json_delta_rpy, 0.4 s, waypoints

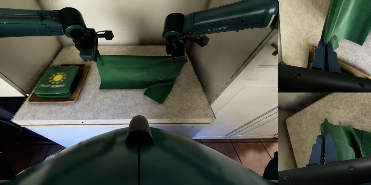R 562 -190 1053, 45 -41 -79, -87 1 -49, 4. L 564 189 1054, 51 2 -86, -86 0 -51, 4. Base. Head 0 52. Camera 105 0 1372, 62 0 -79, 0 -100 0

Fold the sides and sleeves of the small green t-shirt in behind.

{"right": {"position": {"x": 6.0, "y": -0.1, "z": 5.6}, "rotation": {"roll": -0.1, "pitch": 0.0, "yaw": 0.0}, "grip": 0.01}, "left": {"position": {"x": 5.5, "y": 0.7, "z": 5.6}, "rotation": {"roll": -0.1, "pitch": 0.4, "yaw": -0.1}, "grip": 0.00}}
